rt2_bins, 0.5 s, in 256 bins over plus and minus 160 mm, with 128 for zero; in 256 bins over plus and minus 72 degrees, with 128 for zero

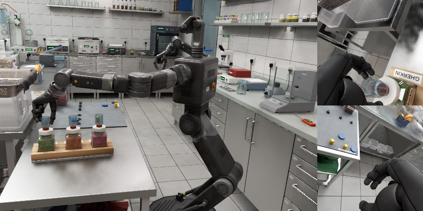R 397 -336 304, 0 0 -100, 97 25 0, 30, tips 15 25 125, 24 69 126, 6 69 125, -10 40 66, -21 39 60. L 402 722 177, -2 14 -99, -99 -11 0, 52, tips 15 -14 125, 24 -80 125, 6 -81 126, -10 -41 62, -22 -40 56. Base. Camera -565 1532 585, 44 -86 -26, -88 -47 5

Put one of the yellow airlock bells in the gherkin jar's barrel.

0 128 128 128 128 128 128 175 128 128 128 128 128 128 128 128 128 128 128 128 128 128 128 128 128 146 128 128 128 116 128 128 128 128 128 128 128 128 128 128 129 129 128 128 130 128 128 128
